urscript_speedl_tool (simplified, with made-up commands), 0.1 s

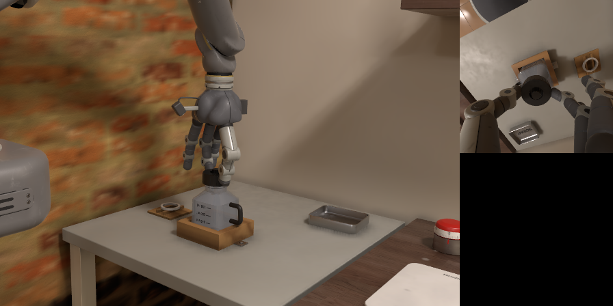R -19 272 1071, 0 100 0, -43 0 90, 53, tips 0 -39 176, 30 94 176, 0 37 178, -30 94 176. Base. Camera 420, 1 21 98, 100 -3 0

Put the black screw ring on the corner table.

speedl(in_tool([0.000, 0.000, 0.000, 0.00, -0.01, -2.04]), a=5)
rq_move(191)
set_thumb([0.000, 0.000, 0.000])
set_index([0.000, 0.000, 0.000])
set_middle([0.000, 0.000, 0.000])
set_ring([0.000, 0.000, 0.000])
set_base([0.000, 0.000, 0.00])
